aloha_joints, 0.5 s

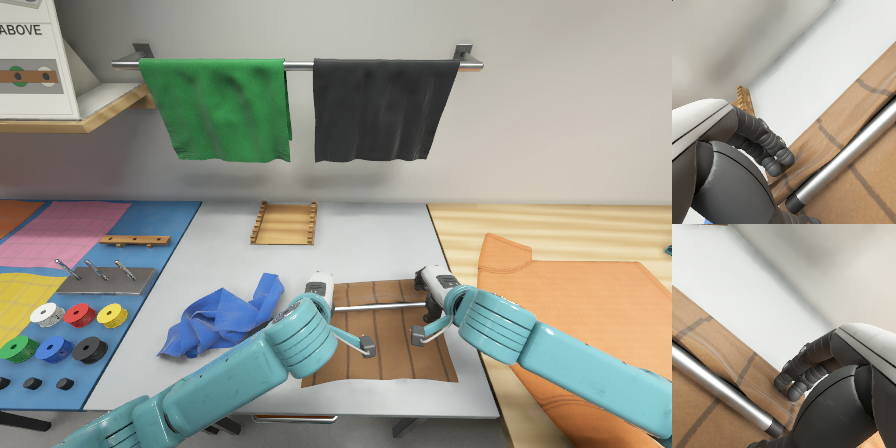R joints 33 46 -52 133 6 -84 64, 450 -183 794, 14 0 -99, 99 0 14, 51, tips 15 14 125, 21 79 126, 4 79 126. L joints 32 12 -59 121 -14 -98 56, 436 24 794, 13 -1 -99, -99 1 -13, 50, tips 15 -14 125, 21 -79 125, 5 -79 125. Torso joints 233. Base. Head 0 45. Camera 180 0 1290, 71 0 -71, 0 -100 0
[0.560, 0.203, -1.022, 2.118, -0.246, -1.715, 0.974, 0.52, 0.015, -0.014, 0.125, 0.021, -0.079, 0.125, 0.005, -0.079, 0.125, 0.583, 0.802, -0.910, 2.326, 0.105, -1.462, 1.118, 0.53, 0.015, 0.014, 0.125, 0.021, 0.079, 0.126, 0.004, 0.079, 0.126, 0.233, 0.000, 0.000, 0.000, 0.001, 0.785]

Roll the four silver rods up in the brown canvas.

[0.585, 0.192, -0.991, 2.066, -0.211, -1.687, 0.958, 0.52, 0.015, -0.015, 0.125, 0.022, -0.079, 0.125, 0.004, -0.079, 0.125, 0.621, 0.776, -0.895, 2.260, 0.145, -1.438, 1.085, 0.53, 0.015, 0.014, 0.125, 0.021, 0.079, 0.126, 0.004, 0.079, 0.126, 0.233, 0.000, 0.000, 0.000, 0.003, 0.784]
